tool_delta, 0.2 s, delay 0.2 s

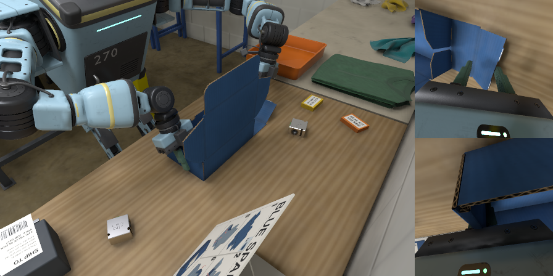R -77 571 512, 33 90 -29, 66 0 75, 9. L 157 532 802, -22 94 -26, 62 34 71, 51. Base. Camera 595, -2 68 74, 100 4 0

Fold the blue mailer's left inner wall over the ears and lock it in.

R503498510500498499491 L500476503524500500496 B500500500
